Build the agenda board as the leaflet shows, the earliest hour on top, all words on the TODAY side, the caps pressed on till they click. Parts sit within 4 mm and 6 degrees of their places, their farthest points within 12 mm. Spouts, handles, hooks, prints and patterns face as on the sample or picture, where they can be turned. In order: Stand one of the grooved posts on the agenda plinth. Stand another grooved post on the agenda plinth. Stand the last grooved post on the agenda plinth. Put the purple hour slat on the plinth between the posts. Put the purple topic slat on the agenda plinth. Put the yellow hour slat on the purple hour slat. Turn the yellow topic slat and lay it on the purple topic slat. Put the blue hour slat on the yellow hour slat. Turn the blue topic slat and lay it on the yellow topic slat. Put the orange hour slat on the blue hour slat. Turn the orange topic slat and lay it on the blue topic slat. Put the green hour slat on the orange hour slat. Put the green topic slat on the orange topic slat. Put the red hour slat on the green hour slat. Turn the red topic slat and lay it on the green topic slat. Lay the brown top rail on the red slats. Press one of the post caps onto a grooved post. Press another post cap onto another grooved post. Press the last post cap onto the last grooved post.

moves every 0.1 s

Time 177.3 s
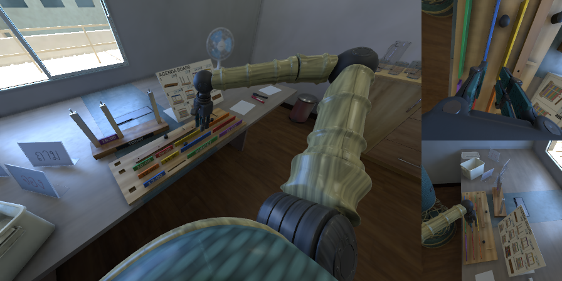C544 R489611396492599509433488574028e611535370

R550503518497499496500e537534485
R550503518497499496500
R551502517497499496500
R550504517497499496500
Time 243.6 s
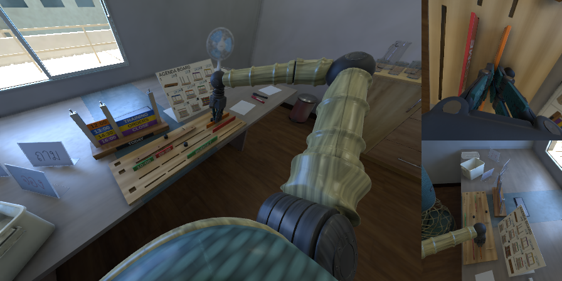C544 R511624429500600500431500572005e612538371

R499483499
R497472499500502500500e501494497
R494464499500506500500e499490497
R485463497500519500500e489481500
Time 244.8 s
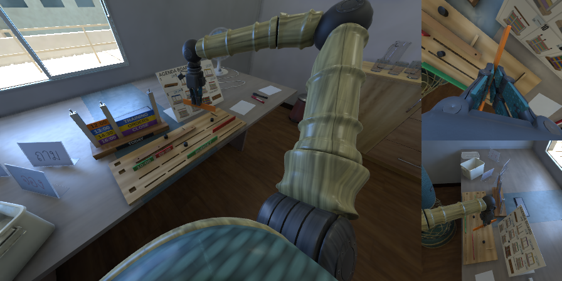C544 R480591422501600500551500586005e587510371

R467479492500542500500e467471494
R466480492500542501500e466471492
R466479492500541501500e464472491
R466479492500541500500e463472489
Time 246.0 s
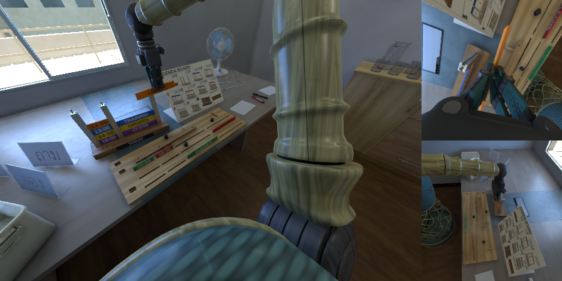C544 R439566413501600499573499432005e537477353

R487492497500517501500
R494496498500508501500
hold
R500499500500500500500
hold
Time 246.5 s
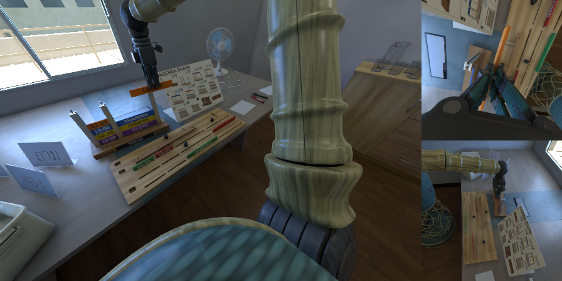C544 R435564412500600499561499421005e532475350

R499499499
R495499497
R489499495
R480498491e485501499
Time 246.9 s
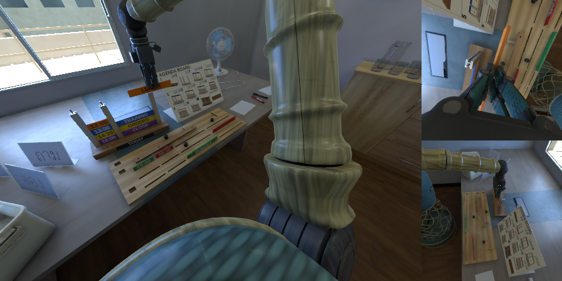C544 R433564412500600499561499421005e530474349

R471497487e478501498
R464496484e472501496
R460495482e469502494
R463496484e470503494
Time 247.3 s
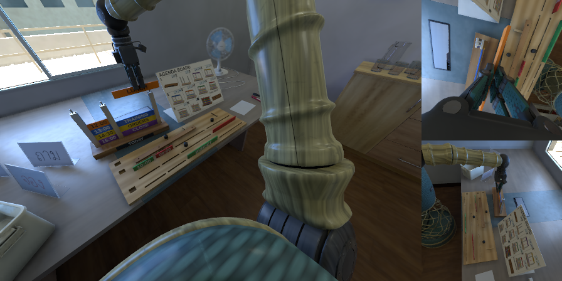C544 R418562405501600499562499421005e519475347

R468496486e474503495
R477496490e482502497
R486498493e489502499
R493499497
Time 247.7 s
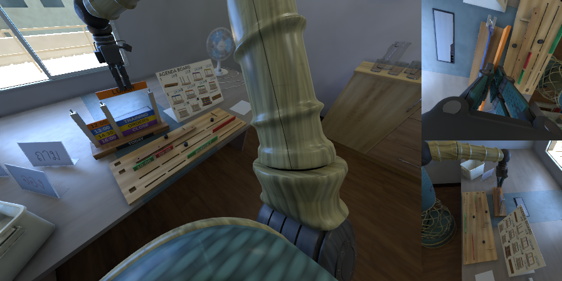C544 R407561401501600499562499421005e510476346

hold
hold
hold
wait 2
R501500500
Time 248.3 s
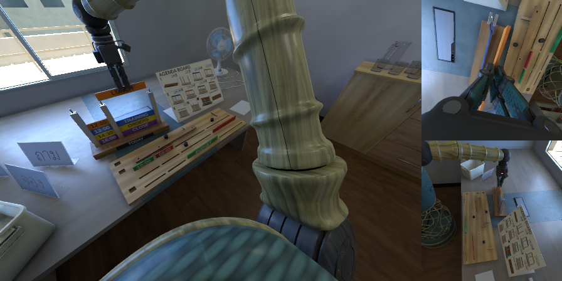C544 R407561400500600499562499421005e510476345

hold
hold
hold
R497501506
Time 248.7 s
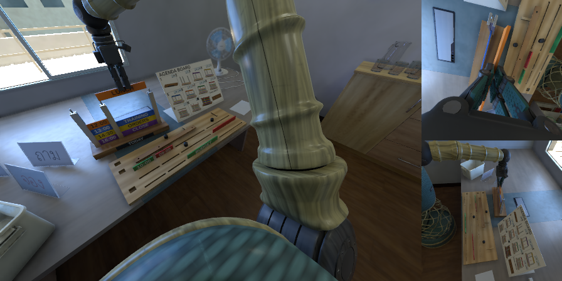C544 R407561401500600499562499421005e510476346

R495503513
R493509517
R493514517
R496516510
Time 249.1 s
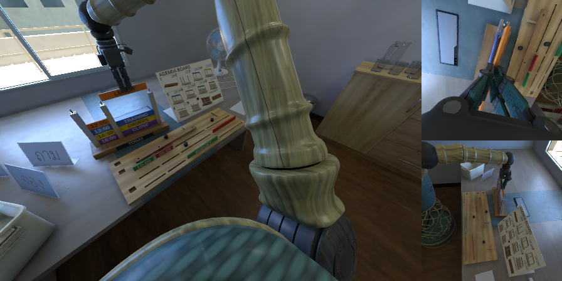C544 R404566408501600499561499421005e506480349

R499515503
R500513500e499504505
R500510500e500504505
R500506500e500502502
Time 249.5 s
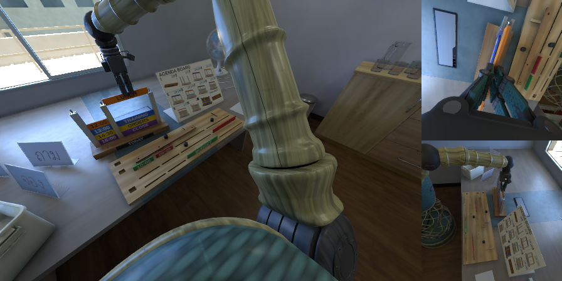C544 R404572408501600499562499421005e505482351

Re499500501
hold
hold
R500507500
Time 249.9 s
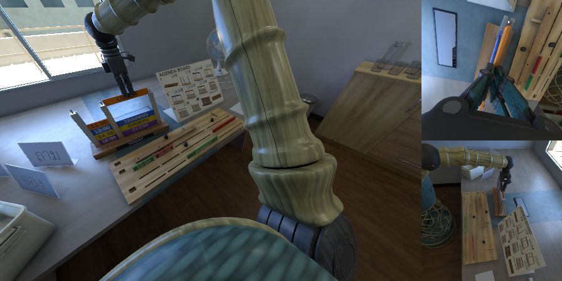C544 R404572408500600499562499421005e505483351

R500516499
R500527499500500499500
R500534499e495511509
R500536500
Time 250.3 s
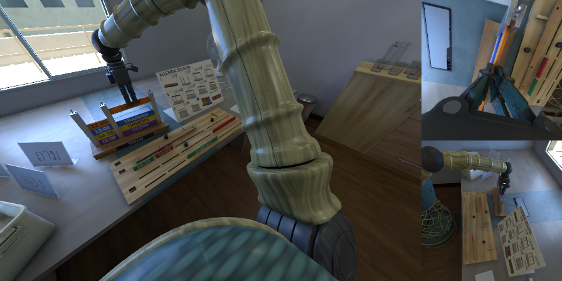C544 R404585408501600499561499421005e503485353

R500532500
R500524499
R499514499
R500506500
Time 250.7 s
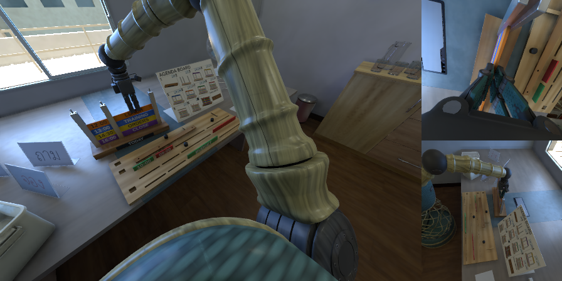C544 R404594408500600499562499421005e501489356

R501502500500501500500
hold
R500501500
R500501500501500499518
hold
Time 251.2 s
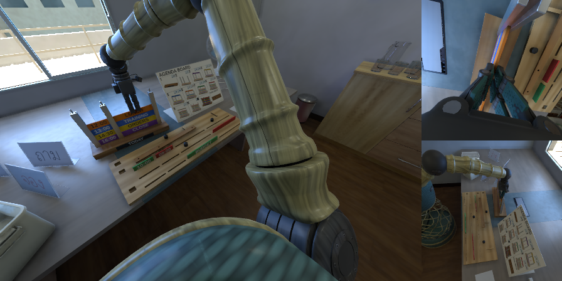C544 R404594408500600498561499421005e502489356

hold
hold
R500498499
R500493500
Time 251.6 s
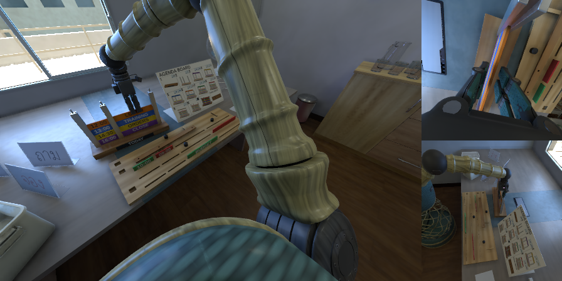C544 R404594408501600499561499421024e501489356

R501486499
R505480493e510490495
R512478485e516485492
R521485473e523478487
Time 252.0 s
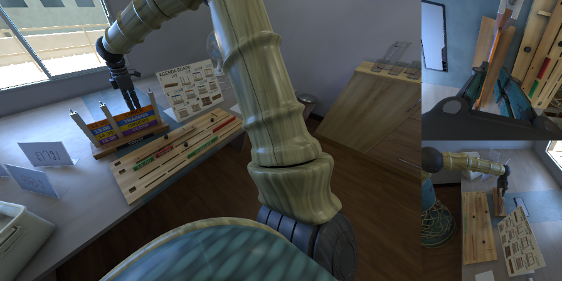C544 R407587405501600499561499421024e505484353

R526493463e527475483
R527501458e525477483
R524508457499499499504e520481483
R518517457499498499500e512486486
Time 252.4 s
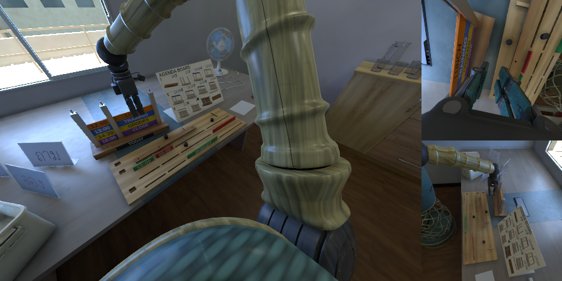C544 R418587387501600499562499421026e516474345

R512524457500497500500e504490488
R508528457500497500500e497493490
R506529458500497500500e493496491
R505530458499497500500
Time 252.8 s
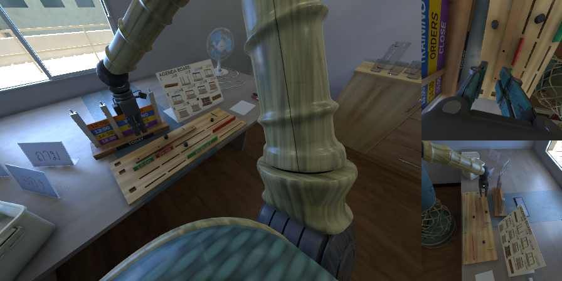C544 R422598369501600500565500424028e515470340

R505530459499497500500
R505531461500497500500e483498491
R504532464500498500500e481501493
R503535474499498500500e478505497
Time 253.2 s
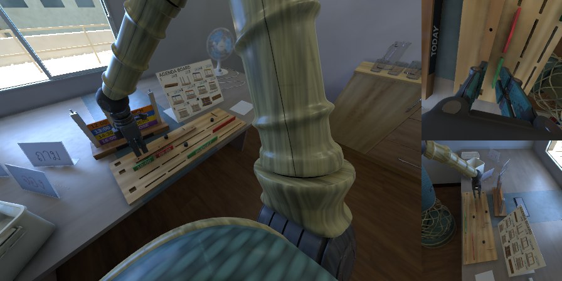C544 R424611353501600500568500427028e508470336

R502534484e478509501
R501527492e483509504
R501518498e489507504
R501509500e494504502
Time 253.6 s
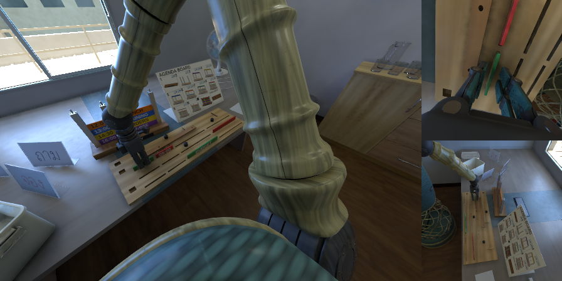C544 R425624347501600499569499427028e500473336

Re499501501
hold
hold
R500500500500500500472
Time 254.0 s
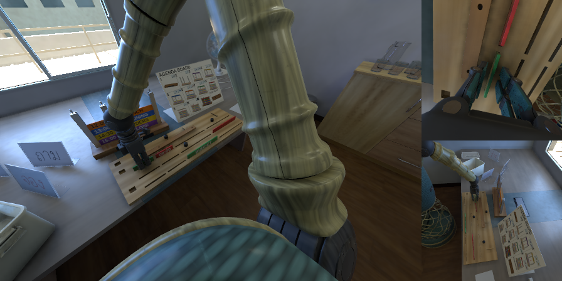C544 R425625347500600499569499427028e500473336

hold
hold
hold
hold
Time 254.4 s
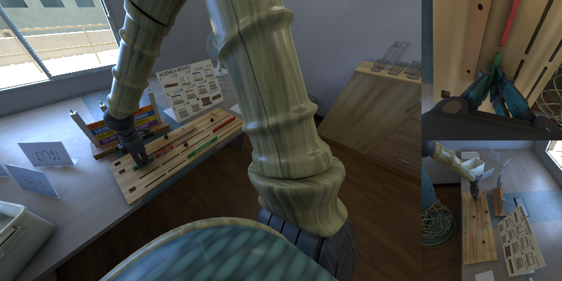C544 R425625347500600499569499427005e500473337

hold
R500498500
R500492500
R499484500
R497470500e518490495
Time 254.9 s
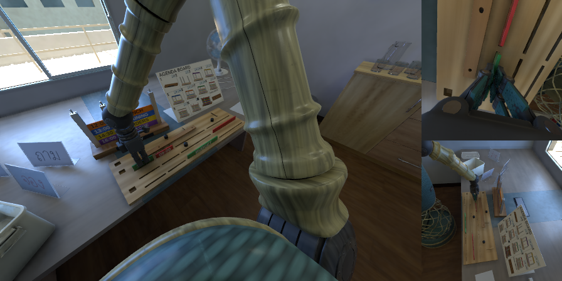C544 R425622347500600499569499427005e502472335

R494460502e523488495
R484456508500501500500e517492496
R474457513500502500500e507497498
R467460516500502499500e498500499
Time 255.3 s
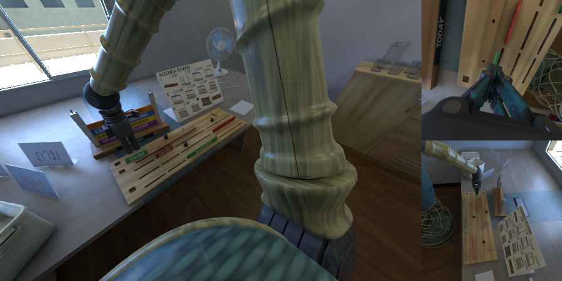C544 R418603350500600499568499426000e509468334

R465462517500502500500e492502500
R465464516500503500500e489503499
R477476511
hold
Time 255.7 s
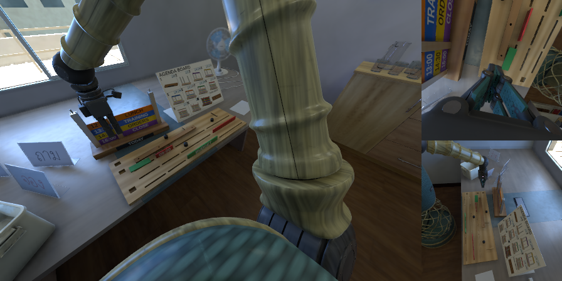C544 R405589357501600499565499424000e506469333

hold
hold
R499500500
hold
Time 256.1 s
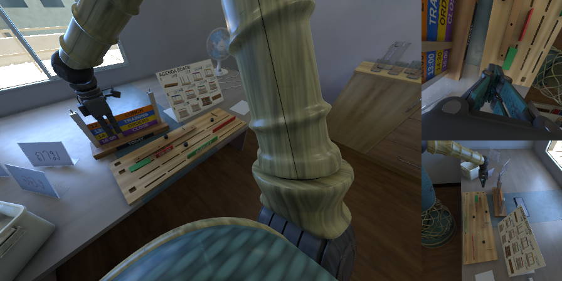C544 R405589357501600499565499424000e505469333

R500500500500500500530
hold
hold
hold
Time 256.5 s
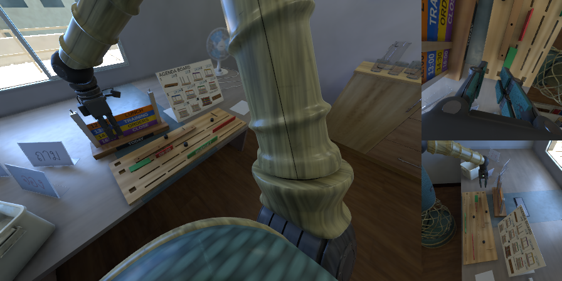C544 R405589357501600499565499424030e505469333

R501501498500500500510
R502506495
R504512491
R507522484500501500500
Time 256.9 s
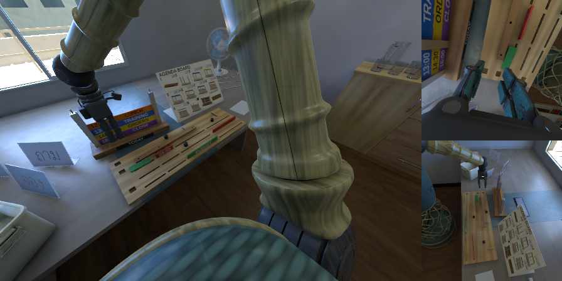C544 R406591355501600499565499424040e505469333

R509531477e492500495
R511537473500501500500e488501494
R511540473500502500500e484502493
R509541478e481505496
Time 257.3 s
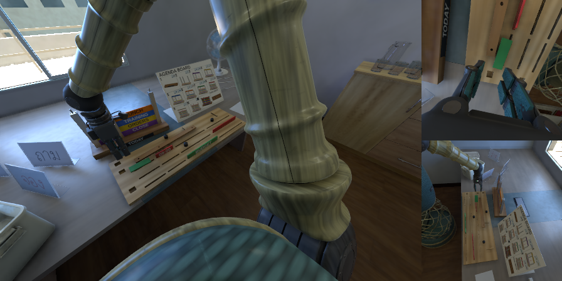C544 R411607344501600499563499423040e499469330

R507538485e480508499
R504529493e484508501
R501518497e490506502
hold
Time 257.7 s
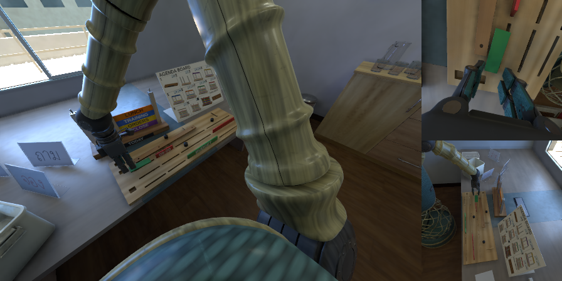C544 R412620340501600499563499423040e492473330

R500501500
hold
hold
R499506501
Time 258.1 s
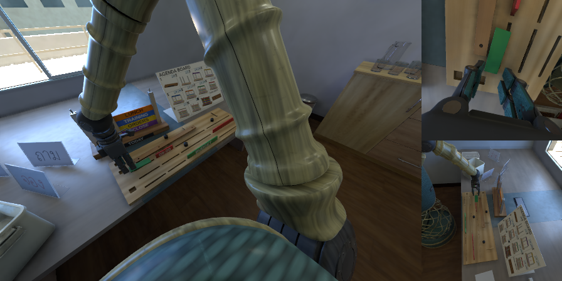C544 R412621340501600499563499423040e492473330

R499512501500501500500
R499515501
R500513500
R501508499
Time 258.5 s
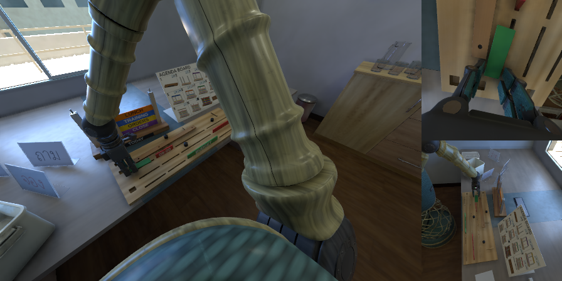C544 R412626340501600499563499422040e488475330

hold
hold
hold
R500500500500500500484
hold
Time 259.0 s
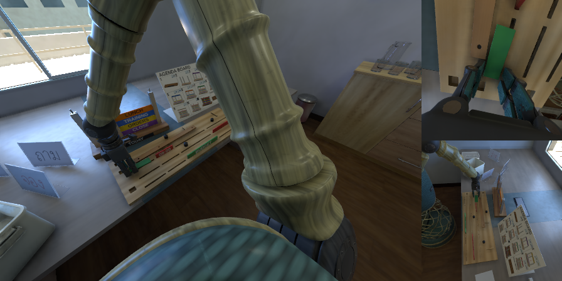C544 R412627340501600499563499422038e487475330

hold
hold
R499499500
R499493500500500500491
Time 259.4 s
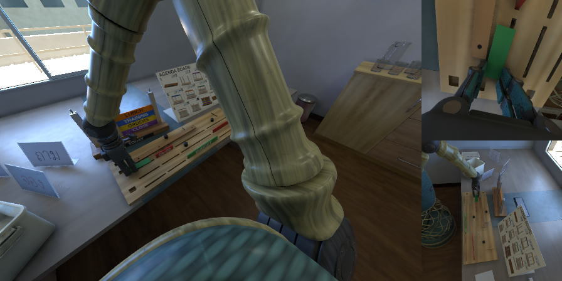C544 R412627340501600499563499422031e487475330

R500486500e510494500
R498477502e515492500
R493472506e514492500
R481476514e505500504
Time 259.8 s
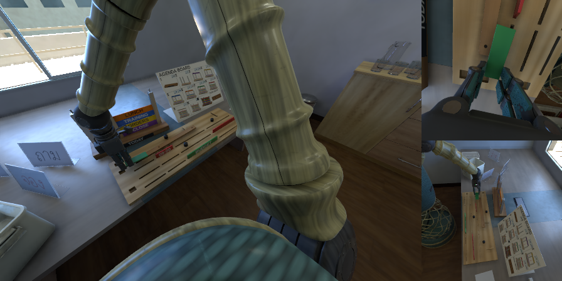C544 R410616342501600499562499422031e492473330

R470484522500501500500e493510509
R463492528e484517512
R462497530500501500500e480520513
R463501531e478522514
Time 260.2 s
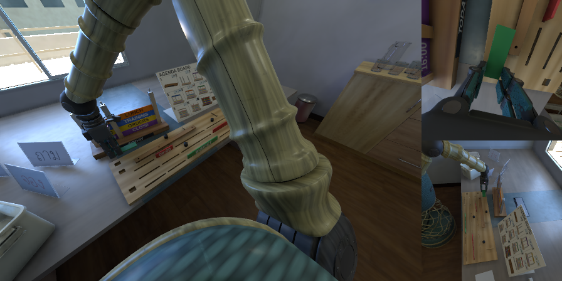C544 R396613353501600499561498421031e487479335

R465505533e478524515
R470508532e480524514
R476510529e484523513
R484508521e488517509
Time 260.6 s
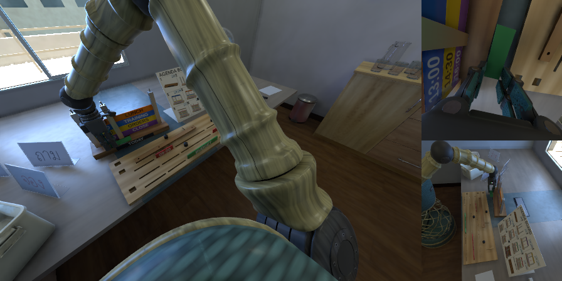C544 R382616368501600499561498421031e478490342

R490506513e493511505
R495502506e497505502
Re499501500
R500500500501501500500
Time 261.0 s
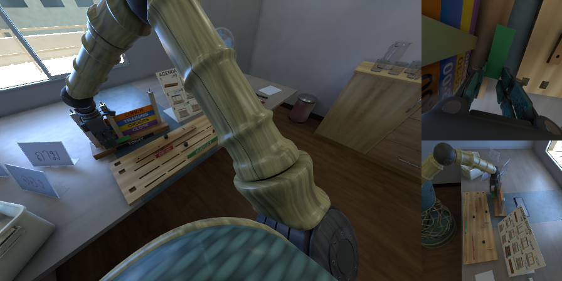C544 R380617370501600499561499421031e476493343

hold
hold
R500504500
R499509501
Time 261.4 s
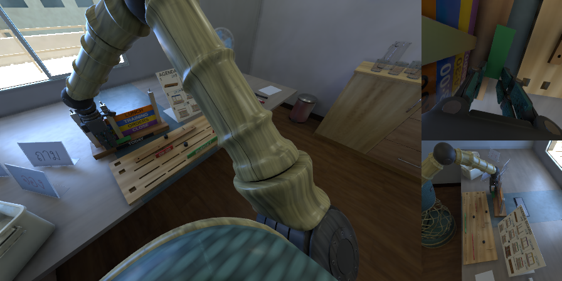C544 R380618370501600500561499421031e475493343

R498512501
R498511501
R499506501
hold
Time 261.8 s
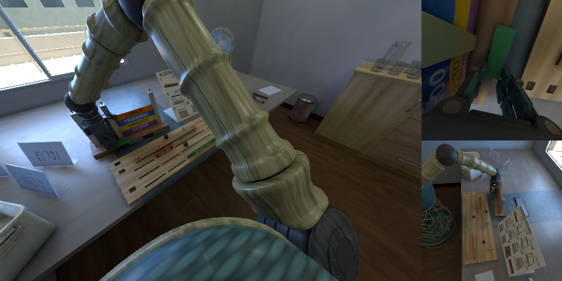C544 R379622371501600500561499421031e473495343

hold
hold
R500500499500500500510
R500500499500500500507
R500500500
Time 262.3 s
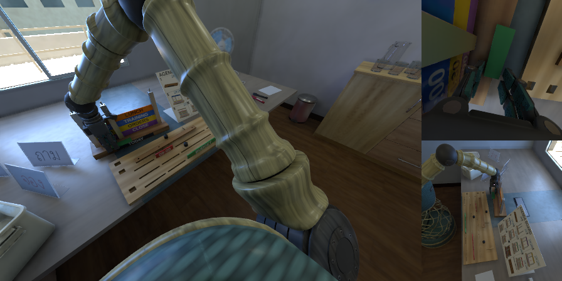C544 R379622371501600500561499421040e473495343

hold
R501496500e504499503
R501489499
R505484493
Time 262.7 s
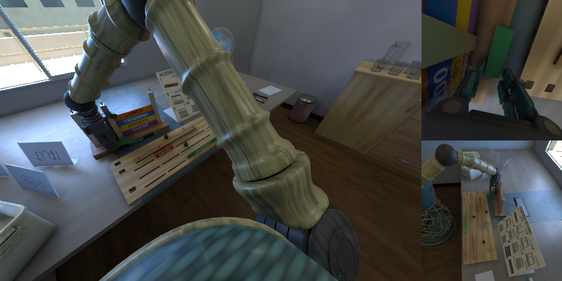C544 R379620371501600500561499420038e475494344

R512485483
R518487478500495500500
R522490480500487500500e522484500
R523491486500478500500e527490510
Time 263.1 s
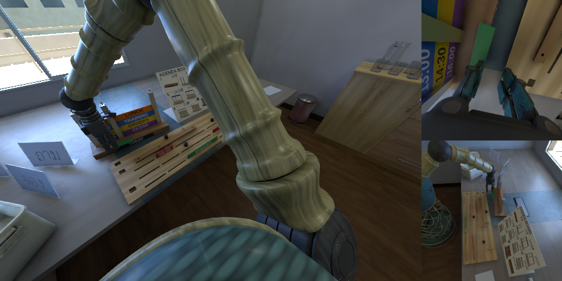C544 R385615364501600500565500424038e482486341

R523491492499469500500e531495518
R523490495499462500500e533500522
R523491496499460499500e534503524
R522492496500459499500e532506524
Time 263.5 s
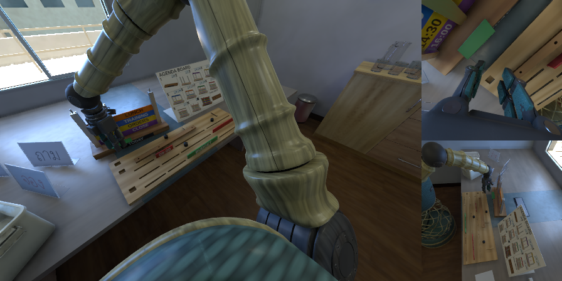C544 R396611360500600500593500465038e496485349

R517493496500459500500e529508523
R511495497500459500500e523512523
R505498499499459499500e516516523
R501500500499460499500e511519521
